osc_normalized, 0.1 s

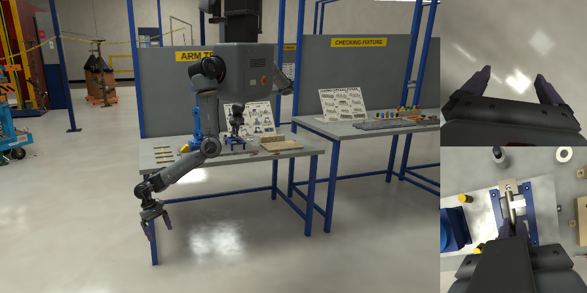R 351 -404 892, 32 -22 -92, -59 -81 -1, 15. L 71 530 669, -42 -4 -91, 9 99 -8, 94. Base. Camera -893 1245 1456, 61 -73 -31, -77 -64 -2

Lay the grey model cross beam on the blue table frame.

[0.000, -0.001, -0.018, 0.000, 0.000, 0.000, 0.99, 0.000, 0.000, 0.000, 0.000, 0.000, 0.000, -1.00, 0.000, 0.000, 0.000]
